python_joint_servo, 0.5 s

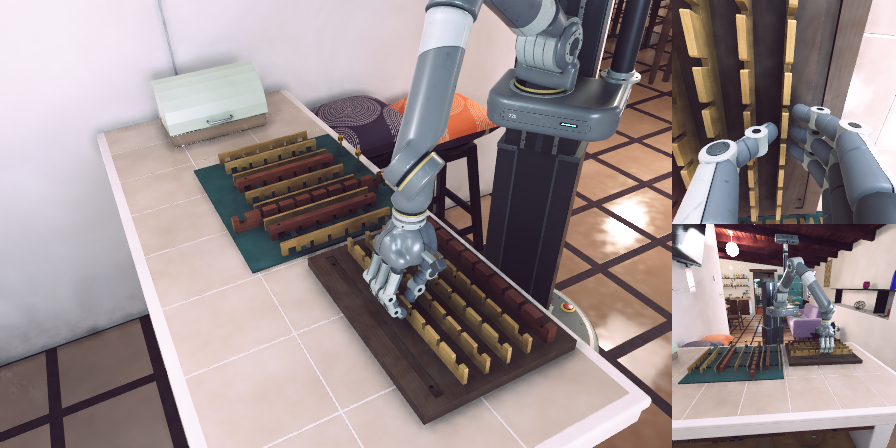R joints 18 49 15 92 -33 45 30, 669 -81 63, 5 -4 -100, 84 -54 7, 16, tips 0 -21 176, 30 19 178, 0 18 178, -30 19 178. Torso joints 862. Base. Camera 1379 244 794, -68 -45 -58, -51 86 -6
arm.servo_j([0.306, 0.854, 0.261, 1.603, -0.577, 0.784, 0.515])
arm.gripper.move(0.016)
arm.move_thumb(0.000, -0.021, 0.176)
arm.move_index(0.030, 0.019, 0.178)
arm.move_middle(0.000, 0.018, 0.178)
arm.move_ring(-0.030, 0.019, 0.178)
torso.move(0.862)
base.move(0.000, 0.000, 0.000)

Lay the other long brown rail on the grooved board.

arm.servo_j([0.326, 0.796, 0.261, 1.627, -0.559, 0.825, 0.507])
arm.gripper.move(0.023)
arm.move_thumb(0.000, -0.025, 0.176)
arm.move_index(0.030, 0.022, 0.178)
arm.move_middle(0.000, 0.022, 0.178)
arm.move_ring(-0.030, 0.022, 0.178)
base.move(0.000, 0.000, -0.001)
